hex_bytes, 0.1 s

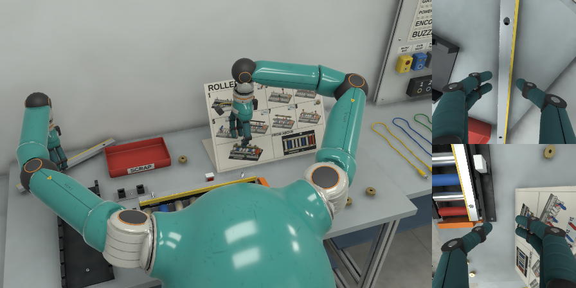R 80 831 1081, -1 100 1, -31 -1 95, 39, tips 0 -29 145, 12 28 146, -12 27 146. L -526 956 1102, -1 100 0, -70 -1 72, 40, tips 0 29 145, 12 -28 147, -12 -28 147. Base. Camera 1003, 0 62 78, 100 0 0

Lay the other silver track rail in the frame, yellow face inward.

800800800800800800B0180080080080080080080080080079A80180E800800800AE9800800800800800800800800800800800800
